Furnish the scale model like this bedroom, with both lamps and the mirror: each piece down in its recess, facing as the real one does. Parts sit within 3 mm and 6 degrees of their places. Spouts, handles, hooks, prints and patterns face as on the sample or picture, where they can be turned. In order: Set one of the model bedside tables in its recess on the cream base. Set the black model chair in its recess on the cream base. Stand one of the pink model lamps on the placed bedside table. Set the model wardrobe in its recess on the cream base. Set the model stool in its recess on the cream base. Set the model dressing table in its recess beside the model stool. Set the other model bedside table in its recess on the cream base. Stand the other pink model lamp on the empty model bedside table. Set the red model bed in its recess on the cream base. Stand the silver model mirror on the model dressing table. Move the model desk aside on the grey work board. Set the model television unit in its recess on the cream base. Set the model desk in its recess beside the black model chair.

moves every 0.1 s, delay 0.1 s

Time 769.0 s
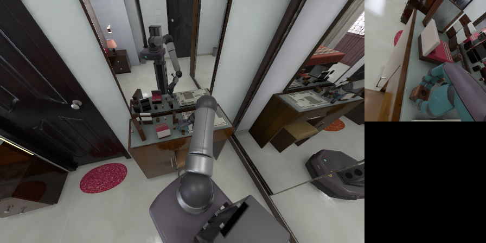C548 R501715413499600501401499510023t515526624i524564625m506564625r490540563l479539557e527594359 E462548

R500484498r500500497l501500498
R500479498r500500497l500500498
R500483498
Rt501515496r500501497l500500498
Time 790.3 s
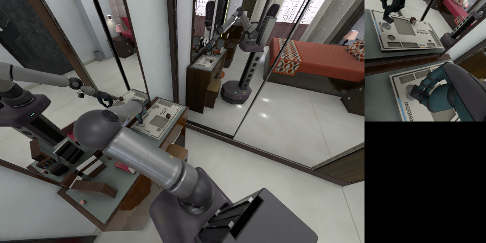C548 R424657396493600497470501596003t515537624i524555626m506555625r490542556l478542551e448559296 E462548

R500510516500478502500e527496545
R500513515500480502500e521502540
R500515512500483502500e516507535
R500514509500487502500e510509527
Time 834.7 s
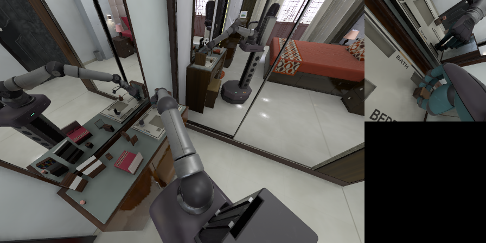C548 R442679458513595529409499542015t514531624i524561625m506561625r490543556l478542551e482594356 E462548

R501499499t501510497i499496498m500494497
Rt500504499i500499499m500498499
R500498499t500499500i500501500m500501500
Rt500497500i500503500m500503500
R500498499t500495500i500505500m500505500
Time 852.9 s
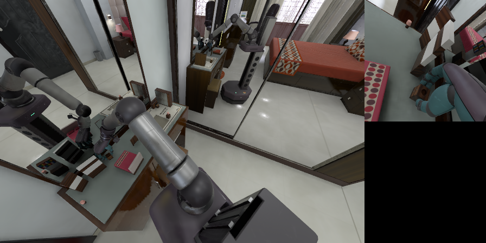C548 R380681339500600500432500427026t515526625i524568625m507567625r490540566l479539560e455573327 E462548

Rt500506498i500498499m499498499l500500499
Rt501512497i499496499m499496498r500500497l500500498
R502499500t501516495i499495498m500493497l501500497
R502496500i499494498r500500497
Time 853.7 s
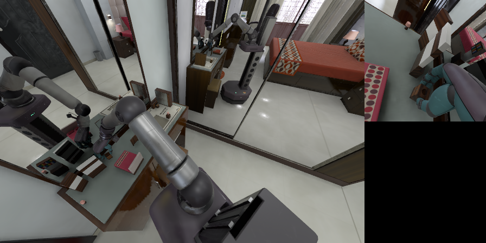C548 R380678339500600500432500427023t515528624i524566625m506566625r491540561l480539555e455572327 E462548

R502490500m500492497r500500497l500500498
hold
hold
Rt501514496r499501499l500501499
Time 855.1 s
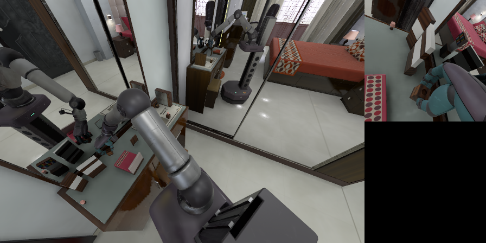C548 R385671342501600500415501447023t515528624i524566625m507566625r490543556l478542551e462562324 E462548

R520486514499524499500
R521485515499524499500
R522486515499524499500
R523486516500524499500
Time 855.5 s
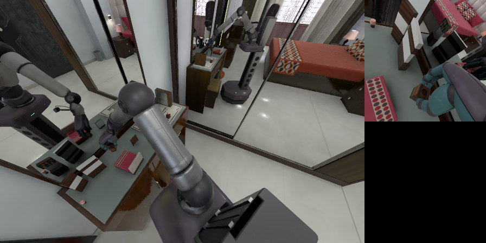C548 R391666346502600498404501473023t515528624i524566625m507566625r490543556l478542551e467554320 E462548

R524486517499524498500
R525487518499524499500
R526488518499525499500
R527489518499525499500
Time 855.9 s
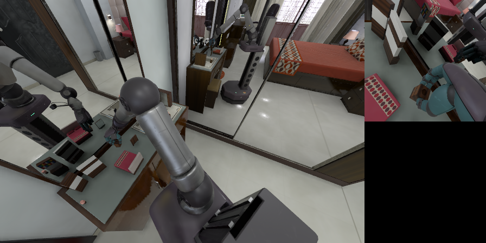C548 R398662352503600497400503501023t515528624i524566625m507566625r490543556l478542551e472548315 E462548

R527490519499524499500
R527491519499524499500
R528493520499524499500
R528494520499524499500
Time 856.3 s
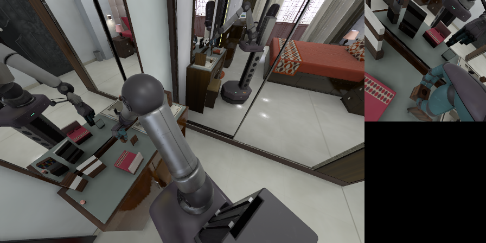C548 R407659359503600494405504530023t515528624i524566625m507566625r490543556l478542551e476544311 E462548

R529496520499524499500e498494486
R529497520499524499500
R529498521499525500500
R529500521498525500500
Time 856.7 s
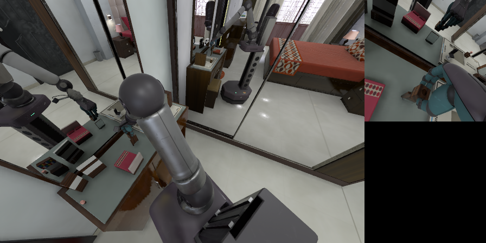C548 R416657366502600492417506556023t515528624i524566625m507566625r490543556l478542551e476542306 E462548

R529500521498524500500
R529501521499524500500
R530503520499524500500
R529504520499524500500
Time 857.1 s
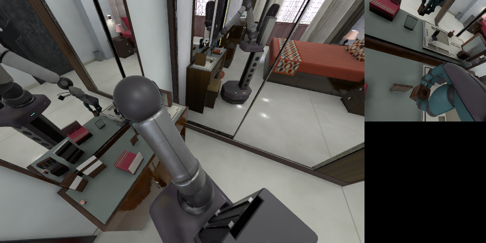C548 R426657373499599490437507577023t515528624i524566625m507566625r490543556l478542551e475541303 E462548

R529505520499524500500
R528506520499524500500
R527507519499525500500
R526508518499525500500
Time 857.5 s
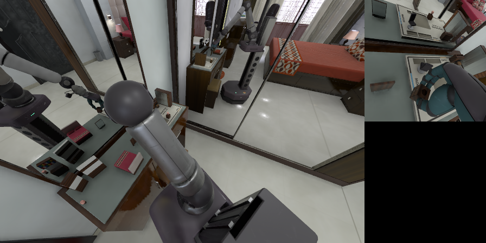C548 R435659380496599489461508592023t515528624i524566625m507566625r490543556l478542551e470543301 E462548

R525508517499524501500
R524509516499524501500
R524511516499524501500e466525495
R522512515499524501500e463530494
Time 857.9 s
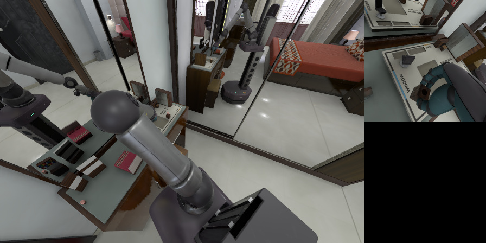C548 R443662386491599489489510599023t515528624i524566625m507566625r490543556l478542551e461549300 E462548

R520513514499524500500e464533495
R518515512500524500500e467534496
R517516511500523500500e469535498
R515517509500520501500e472534500
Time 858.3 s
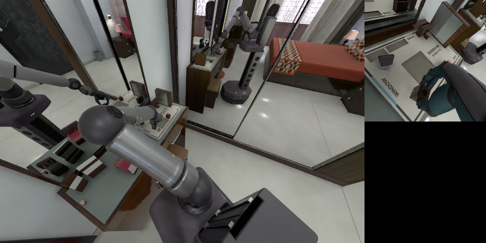C548 R450667391488599491517511598023t515528624i524566625m507566625r490543556l478542551e449559298 E462548

R513518507500517501500e476532502
R510516505500514501500e482526503
R507512504500509500500e488519503
R504507502500505500500
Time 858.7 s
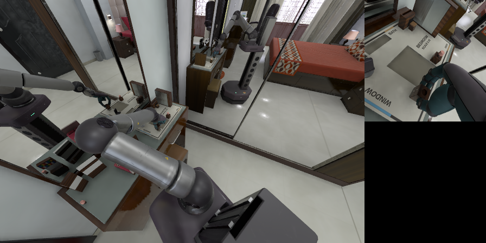C548 R454673394486599494538511592023t515528624i524566625m507566625r490543556l478542551e441569298 E462548

hold
hold
hold
R501500500
R502502500500501501500
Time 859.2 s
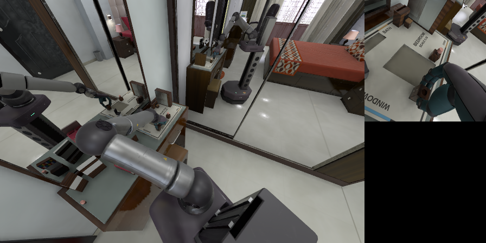C548 R455675394485599494542511590023t515528624i524566625m507566625r490543556l478542551e439572299 E462548

R502504500501502501500
R503504499
R502504499
R503502500
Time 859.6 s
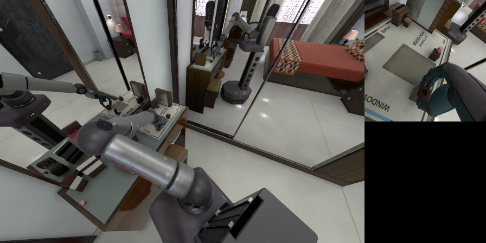C548 R455676394485599495544511589023t515528624i524566625m507566625r490543556l478542551e439572299 E462548

hold
R502500501500500499500
R501500500501500498500
R499501499502500495500
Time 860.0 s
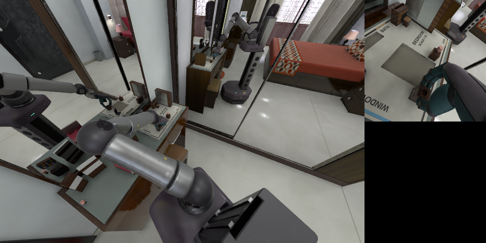C548 R455677394485599496544511589023t515528624i524566625m507566625r490543556l478542551e439573299 E462548

R498502498503500493500
R497503498503500491500
R497504498503500491500
R497503499502500492500
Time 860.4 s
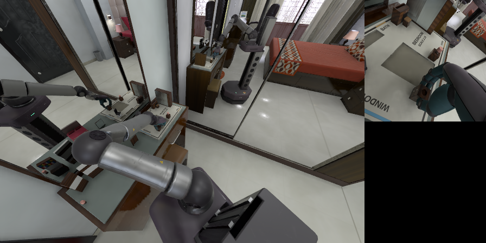C548 R455678394493600499544504590023t515528624i524566625m507566625r490543556l478542551e434579295 E462548

R498502499502500494500
R499501499
R500500499501500498500
hold
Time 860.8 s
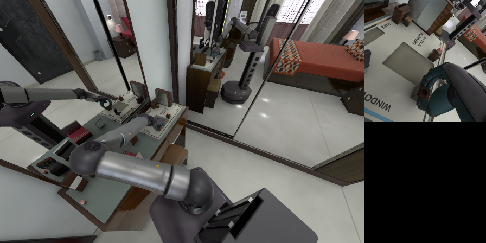C548 R454678394500600501545499590023t515528624i524566625m507566625r490543556l478542551e430586290 E462548

R501500500
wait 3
Rt501511497i499495499m500495498
R501499500t500504499i500498499m500498499
Rt500499500i500501500m500501500
Rt500497500i500503500m500503500
Rt500495500i500505500m500505500
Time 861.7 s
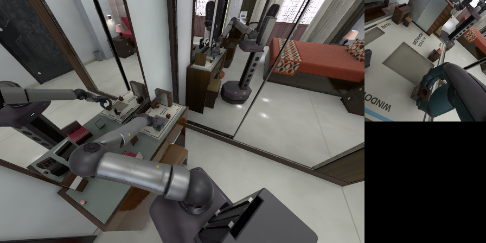C548 R454678394501600501544499590025t515527624i524567625m507567625r490543556l478542551e430587290 E462548

R501498500t500492500i500508500m500508500r500500503l500499504
R501493500t500494500i500505500m500506500r500499504l500499503
R500488500t500497500m500503500r500498507l501498506
R496482495500499500500r500499504l500500503
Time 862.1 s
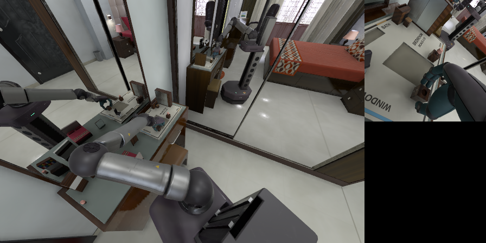C548 R454678394501600501544499590039t515520624i524574625m507574625r490542558l478541553e430587289 E462548

R490478487500498500500t500504500i500497500m499496500r500499506l501499505
R483478476500497500500t501506500i500498500m499498500r500499503
R476480466500497500500t500503500i500497500m500497500r500499503e500495456
R470484457500497501500t500505499m500498500e500500447
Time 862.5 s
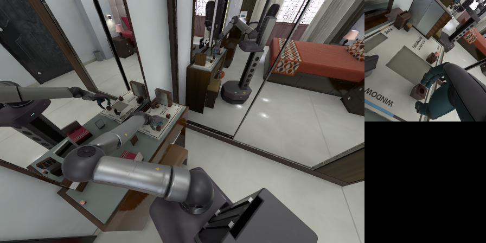C548 R451671390501600501543499590035t515522624i524572625m506572625r490540565l479539559e430583283 E462548

R466487450500496500500t500499500i500501500m501500500
R464491446500496500500t500499500i500499500m500499500
R463494443500495500500
R462496442500495500500i500499500
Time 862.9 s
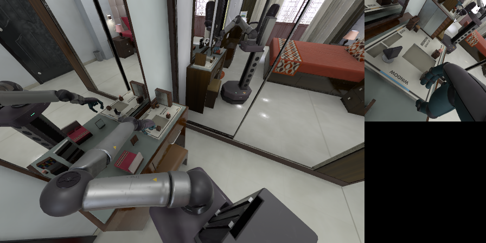C548 R440666375501600501539498592033t515524624i524572625m507571625r490540566l479539559e431584265 E462548

R461497441499495500500
R461499440499495500500e517512445
R461501441499494501500e518515448
R462502441500494501500e520515451
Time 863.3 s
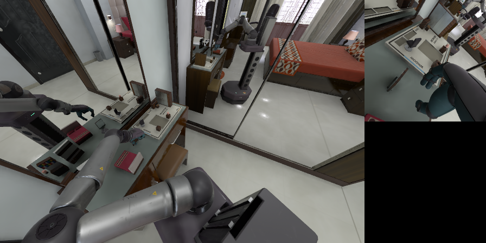C548 R426665355501600501533499594032t515523624i523571625m506570625r490540566l479539559e436586245 E462548

R461503441499494501500e521513456
R461504441499494500500
R462504441499494500500
R462505441499494500500
